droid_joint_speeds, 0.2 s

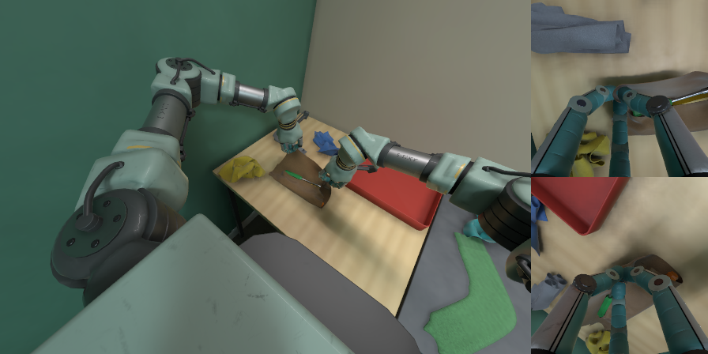R joints 89 -3 -105 76 -125 76 61, 558 123 75, 29 13 -95, -96 -2 -29, 0, tips 0 -1 147, 3 9 147, -13 6 144. L joints 98 52 -113 96 -121 69 -39, 583 324 98, 32 -1 -95, 34 -93 13, 0, tips 0 6 148, 8 -6 149, -6 -3 148. Torso joints 360. Base. Camera 86 52 590, 49 41 -77, 64 -77 0

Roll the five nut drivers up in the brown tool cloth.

[0.06, 0.01, 0.02, 0.05, 0.02, 0.00, -0.07, 0.99, 0.000, 0.000, 0.000, 0.000, 0.000, 0.000, 0.000, 0.000, 0.000, 0.09, 0.03, -0.01, 0.05, -0.02, 0.06, -0.07, 0.97, 0.000, 0.000, 0.000, 0.000, 0.000, 0.000, 0.000, 0.000, 0.000, 0.000, 0.000, 0.000, 0.00]
